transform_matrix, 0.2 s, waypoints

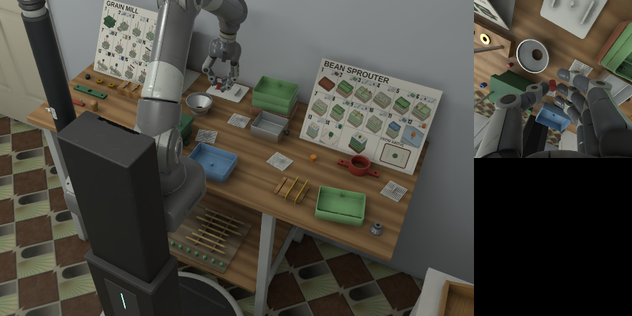R 637 150 171, -11 10 -99, 43 -89 -14, 13, tips 0 -19 175, 30 16 178, 0 17 178, -30 14 178. Base. Camera -669 -621 1282, 63 33 -70, 48 -87 2
matrix: 0.897 0.428 -0.113 0.637 0.439 -0.892 0.105 0.150 -0.056 -0.143 -0.988 0.171; gripper: 0.013; thumb: 0.000 -0.019 0.175; index: 0.030 0.016 0.178; middle: 0.000 0.017 0.178; ring: -0.030 0.014 0.178
base: 0.000 0.000 0.000

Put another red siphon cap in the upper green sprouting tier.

matrix: 0.947 0.305 -0.098 0.678 0.317 -0.938 0.140 0.096 -0.049 -0.163 -0.985 0.176; gripper: 0.011; thumb: 0.000 -0.018 0.175; middle: 0.000 0.015 0.177
